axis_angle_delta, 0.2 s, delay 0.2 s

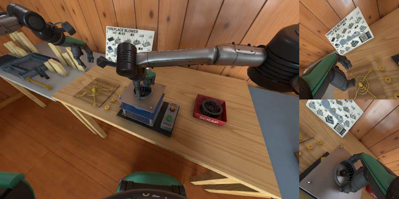R 476 63 162, -1 -2 -100, 97 -25 -1, 83, tips 15 -1 125, 24 97 125, 6 97 126, -10 43 56, -22 42 51. L 585 352 230, 2 0 -100, -99 11 -2, 38, tips 15 -20 124, 24 -73 125, 6 -74 125, -10 -40 66, -21 -39 60. Base. Head 4 41. Camera 143 6 481, 65 5 -75, 7 -100 -1

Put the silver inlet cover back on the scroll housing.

right position: 0.0 0.0 -0.3; rotation: 0.17 -0.06 -0.98 0.1; gripper: 6.8; thumb: 0.2 3.0 -0.1; index: -0.2 -1.7 0.2; middle: 0.0 -1.5 -0.1; ring: 0.0 0.0 0.0; little: 0.0 0.0 0.0
left position: 0.0 0.0 0.0; gripper: 3.8; thumb: 0.0 0.1 0.0; index: 0.0 0.0 0.0; middle: 0.0 0.0 0.0; ring: 0.0 0.0 0.0; little: 0.0 0.0 0.0
base: 0.0 0.0 0.0
